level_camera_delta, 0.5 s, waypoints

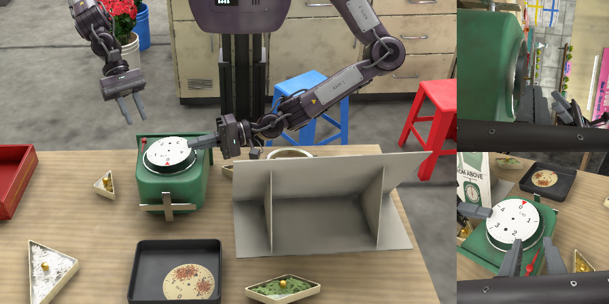R -259 718 1050, 38 64 -67, -87 1 -49, 28. L -115 777 1004, -97 8 -24, -8 -100 -2, 0. Base. Camera 921, -2 62 78, 100 3 0

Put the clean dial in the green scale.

R500500500500500500500 L500511500500500500501 B500500500
